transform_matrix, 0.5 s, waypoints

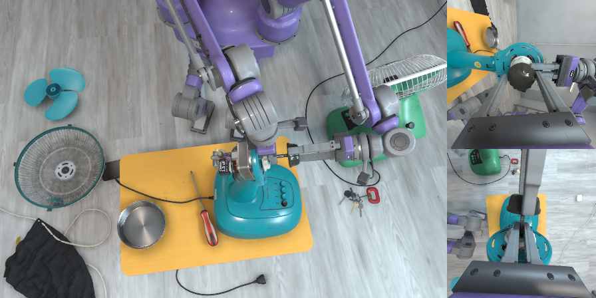R 451 244 726, -6 27 -96, 97 23 0, 8. L 440 293 741, 23 -93 -28, 17 -24 96, 62. Camera 810 194 1548, -39 -9 -92, -22 97 0
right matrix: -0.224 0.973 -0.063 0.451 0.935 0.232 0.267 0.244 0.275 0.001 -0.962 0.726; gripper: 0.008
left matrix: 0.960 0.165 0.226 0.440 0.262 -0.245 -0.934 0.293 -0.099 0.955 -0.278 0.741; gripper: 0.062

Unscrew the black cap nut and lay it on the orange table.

right matrix: -0.224 0.972 -0.066 0.450 0.935 0.234 0.267 0.243 0.274 -0.002 -0.962 0.726; gripper: 0.000
left matrix: 0.964 0.146 0.220 0.431 0.255 -0.298 -0.920 0.317 -0.069 0.943 -0.325 0.743; gripper: 0.052
